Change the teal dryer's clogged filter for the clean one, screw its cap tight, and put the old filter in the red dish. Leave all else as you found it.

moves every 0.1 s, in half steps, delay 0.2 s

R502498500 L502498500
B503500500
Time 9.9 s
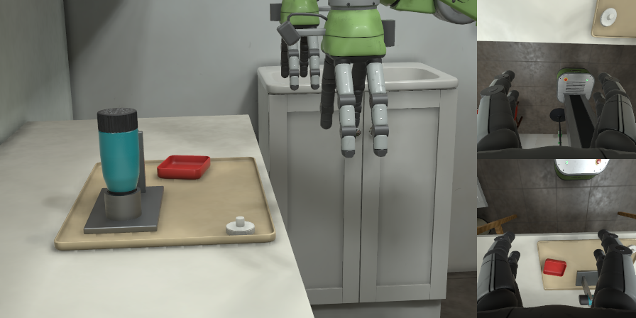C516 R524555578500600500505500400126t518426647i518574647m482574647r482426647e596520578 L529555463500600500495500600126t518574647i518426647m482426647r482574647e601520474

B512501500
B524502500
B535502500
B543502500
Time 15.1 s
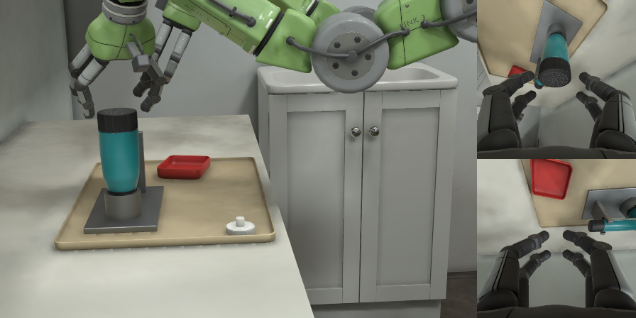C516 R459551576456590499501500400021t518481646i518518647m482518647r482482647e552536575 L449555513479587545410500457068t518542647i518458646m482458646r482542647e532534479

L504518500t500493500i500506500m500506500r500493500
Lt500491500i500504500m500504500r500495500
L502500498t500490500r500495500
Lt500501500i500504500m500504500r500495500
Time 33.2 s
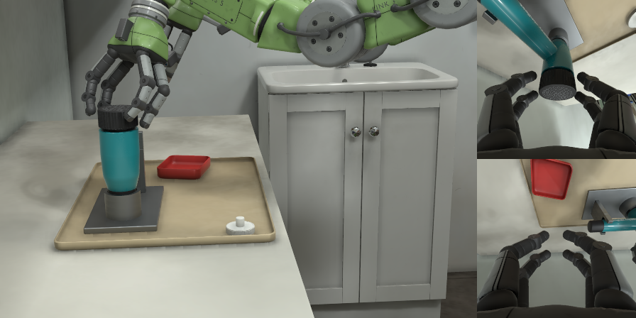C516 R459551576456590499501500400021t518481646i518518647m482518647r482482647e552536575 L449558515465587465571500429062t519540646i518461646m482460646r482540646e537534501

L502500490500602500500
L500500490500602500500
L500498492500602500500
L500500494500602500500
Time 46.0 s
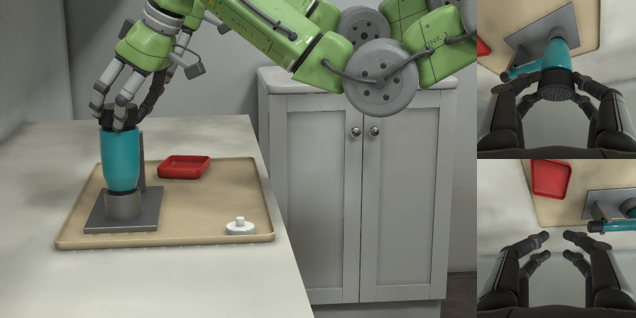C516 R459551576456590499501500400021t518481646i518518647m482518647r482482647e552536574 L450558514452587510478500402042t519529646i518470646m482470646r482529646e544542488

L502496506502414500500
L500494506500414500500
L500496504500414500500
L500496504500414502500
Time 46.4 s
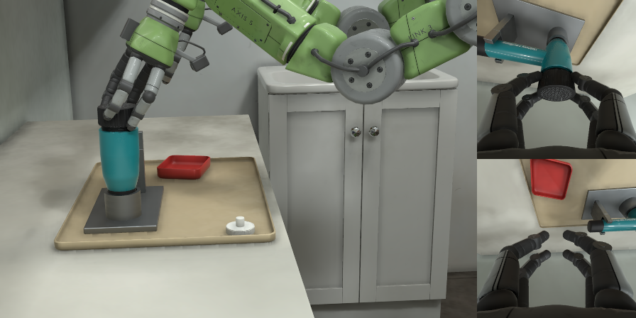C516 R459551576456590499501500400021t518481646i518518647m482518647r482482647e552536574 L450558514455587479542500409042t519529646i518470646m482470646r482529646e540537497

L498496504500418502500
L500494502500432500500
L500492500500450500500
L502490498500472500500
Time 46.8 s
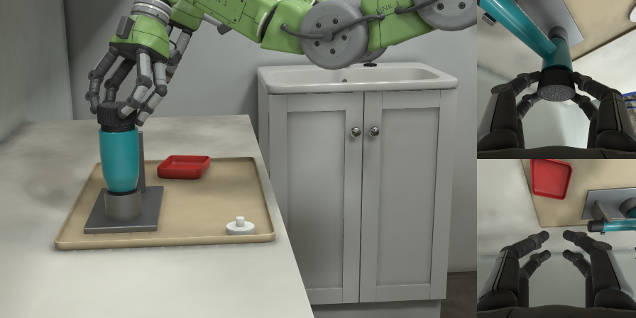C516 R459551576456590499501500400021t518481646i518518647m482518647r482482647e552536574 L449557515474587457586500449042t519529646i518470646m482470646r482529646e530526506

L504488496
L504490496
hold
hold
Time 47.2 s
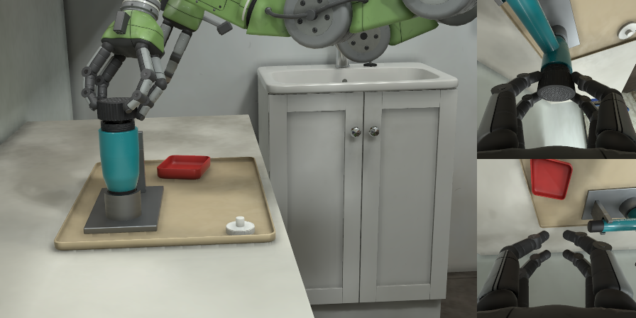C516 R459551576456590499501500400021t518481646i518518647m482518647r482482647e552536574 L449555515480586454592500460042t519529646i518470646m482470646r482529646e528522508

Lt499474491i501538484m501538484r501462484
hold
Li501538484m501538484r501462484
L502498496i501538484m501538484r501462484
L502500496i501538484m501538484r501462484
Li501538484m501538484r501462484
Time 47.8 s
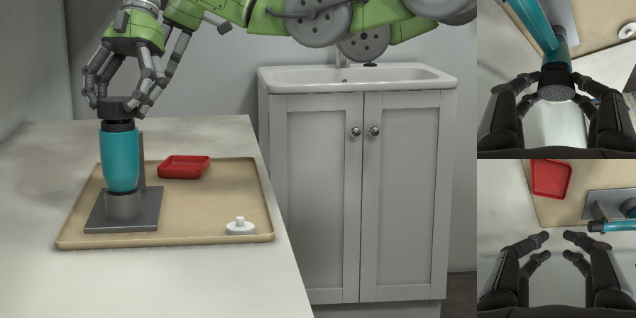C516 R459551576456590499501500400021t518481646i518518647m482518647r482482647e552536574 L449555515480587454592500460042t519529646i518470646m482470646r482529646e528522508

Li501538484m501538484r501462484
Li501538484m501538484r501462484
Li501538484m501538484r501462484
L504494498i501538484m501538484r501462484
L504488498i501538484m501538484r501462484
L504482492502504500500i501538484m501538484r501462484
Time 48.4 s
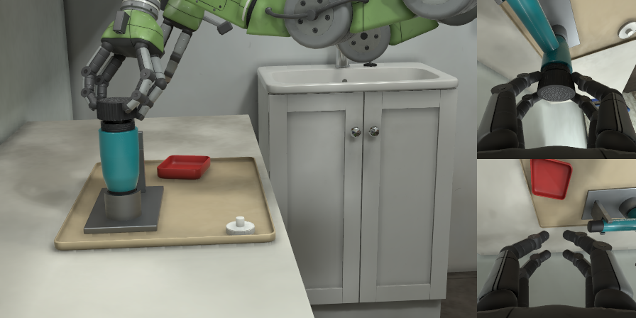C516 R459551576456590499501500400021t518481646i518518647m482518647r482482647e552536574 L449555514480587454592500460042t519529646i518470646m482470646r482529646e528522508

L505478482500510500500i501538484m501538484r501462484
L505482466500516500500i501538484m501538484r501462484
L508490452500526500500i501538484m501538484r501462484
L510496442500532500500i501538484m501538484r501462484
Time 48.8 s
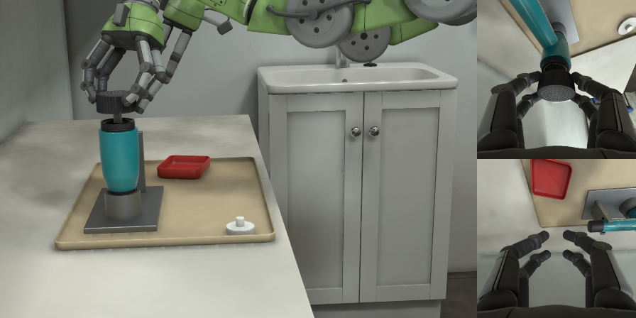C516 R459551576456590499501500400021t518481646i518518647m482518647r482482647e552536574 L449552512477587456589500455042t519529646i518470646m482470646r482529646e529523505

L510498436500536500500i501538484m501538484r501462484
R500498490500498500500 L508500434500536500500i502538484m502538484r502462484
R499498476500496500500 L508500434500536500500i502538484m502538484r502462484
R496496454500494500500 L508500436500536500500i502538484m502538484r502462484
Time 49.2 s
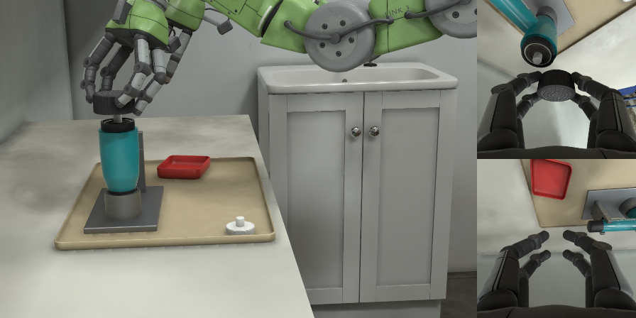C516 R459551576456590499502500400021t518481646i518518647m482518647r482482647e552536574 L451551500467587463575501434042t519529646i518470646m482470646r482529646e536532495

R491494426502490500500 L508502436498536500500i502538484m502538484r502462484
R487492407502486500500 L508502434498536500500i502538484m502538484r502462484
R488492399500486500500 L508502434500536500500i502538484m502538484r502462484
R486492397498486500500 L508500436500536500500i502538484m502538484r502462484
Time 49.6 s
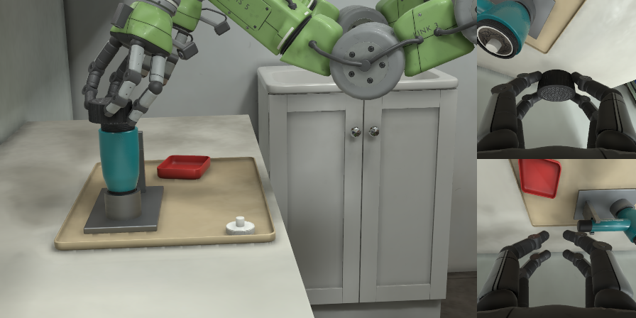C516 R457550564457590497508500400021t518481646i518518647m482518647r482482647e549535570 L452551486458587473554500416042t519529646i518470646m482470646r482529646e542539485

R486492395498484500500 L508500436500536500500i502538484m502538484r502462484
R488492397500484502500 L508500436500536500500i502538484m502538483r502462483
R488492397500486502500 L508500440500534500500i502538484m502538483r502462483
R488492399498486500500 L508498450500528500500i502538484m502538484r502462484
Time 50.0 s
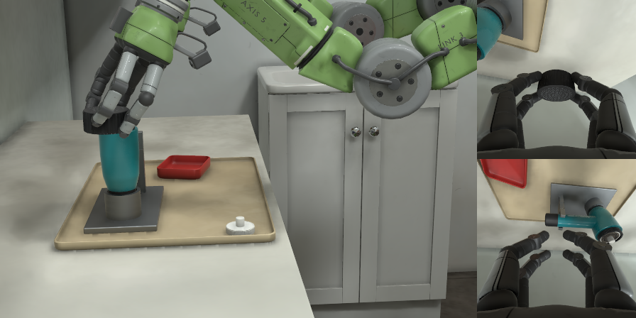C516 R453549541458590492519500402021t518481646i518518647m482518647r482482647e543532562 L453552472452587486528500404042t519529646i518470646m482470646r482529646e546542476

R487492405498486500500 L505500466500520500500i502538484m502538484r502462484
R489494422498488500500 L505500482500512500500i502538484m502538484r502462484
R494494446498492502500 Li502538484m502538484r502462484
R499494472498494502500 Li502538484m502538484r502462484
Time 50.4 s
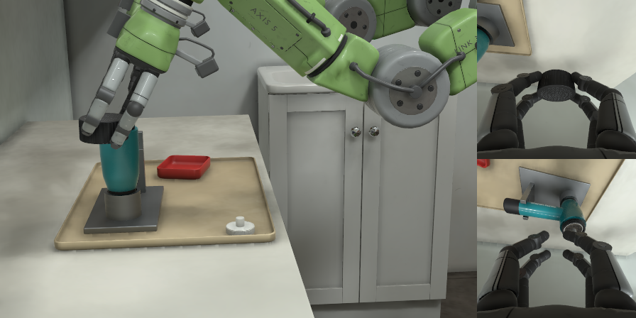C516 R450548519459590488529501404021t518481646i518518647m482518647r482482647e538528553 L454552463450587496510501400042t519529646i518470646m482470646r482529646e548543471

R500496492 Li502538484m502538484r502462484
Li502538484m502538484r502462484
Li502538484m502538484r502462484
Li502538484m502538484r502462484
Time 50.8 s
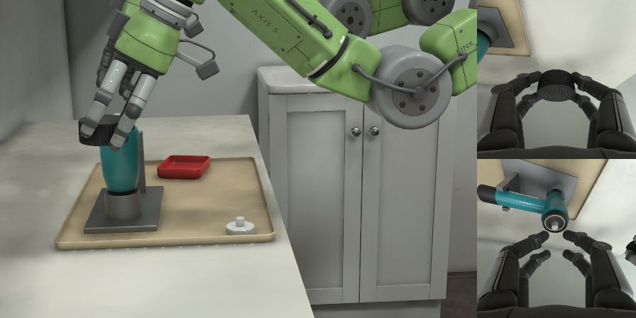C516 R449547513459590486532500405021t518481646i518518647m482518647r482482647e537527551 L454552463450587496509501400042t519529646i518470646m482470646r482529646e548543471

Li502538484m502538484r502462484
Li502538484m502538484r502462484
R502498504 L500498502i502538484m502538484r502462484
L500498504i502538484m502538484r502462484
Li502538484m502538484r502462484
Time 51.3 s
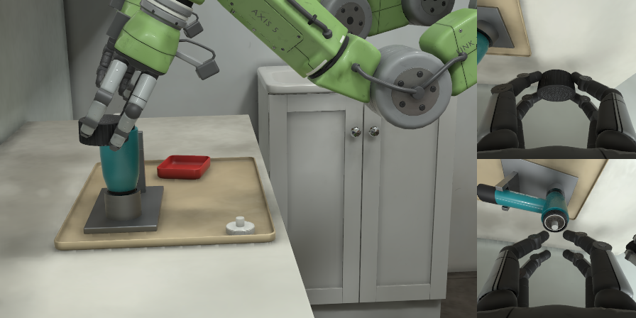C516 R449547513459590486532500405021t518481646i518518647m482518647r482482647e537527551 L454552463450587496509501400042t519529646i518470646m482470646r482529646e547543471

Li502538484m502538484r502462484
Li502538484m502538484r502462484
R502500502 Li502538484m502538484r502462484
R500504502 Li502538484m502538484r502462484
R498510500500502500500 Li502538483m502538483r502462483
R492518500 Li502538483m502538483r502462483
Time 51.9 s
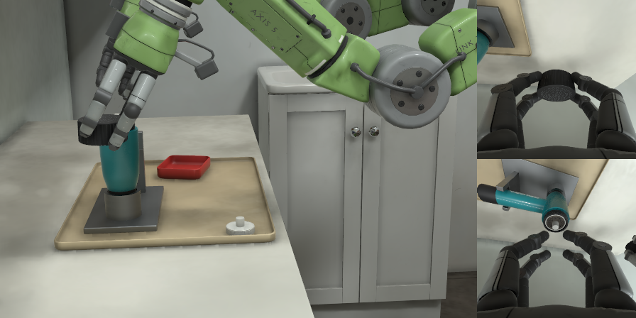C516 R449547514459590486532500405021t518481646i518518647m482518647r482482647e537527551 L454552463450587496509501400042t519529646i518470646m482470646r482529646e547543471

R488526498 Li502538484m502538484r502462484
R490528498 Li502538484m502538484r502462484
R494526500 Li502538484m502538484r502462483
R498518502 Li502538484m502538484r502462483
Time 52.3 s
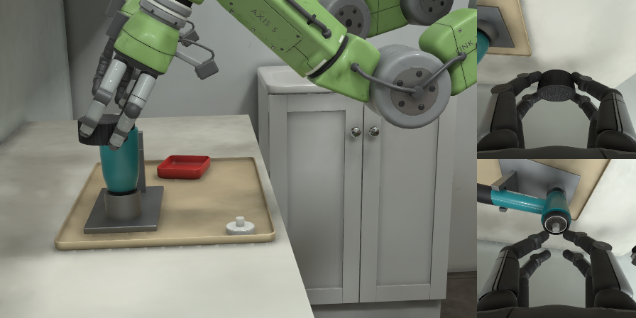C516 R447552513459590487531500405021t518481646i518518647m482518647r482482647e536529551 L454552463450587496509501400042t519529646i518470646m482471646r482529646e547543471

R500508502t500502500i500497500m500497500r500503500 Li502538484m502538484r502462483
R502502502t500505500i500495500m500495500r500505500 Li502538484m502538484r502462483
R502500502500502500500i500495500m500495500r500505500 Li502538484m502538484r502462483
Rt500505500i500495500m500495500r500505500 Li502538484m502538484r502462483
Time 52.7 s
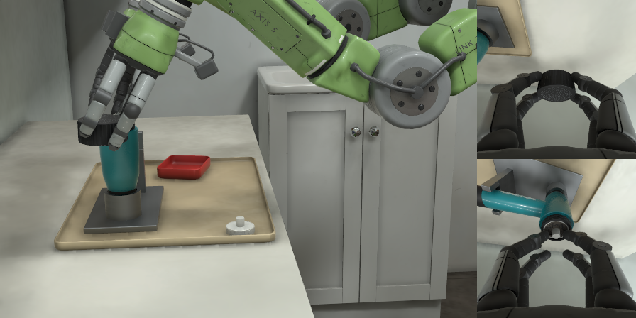C516 R446556513459590486531500405019t518483646i518517647m482517647r482483647e536530551 L454552463450587496509501400042t519529646i518470646m482471646r482529646e547543471

R502500500500500500500t500505500i500496500m500496500r500504500 Li502538484m502538484r502462483
Rt500503499i500494498m500495498r500505498 Li502538484m502538484r502462483
R502498502t500505497i500490496m500492496r500508496 Li502538484m502538484r502462483
R502494502t500506497i500489495m500491496r500509496 Li502538484m502538484r502462483
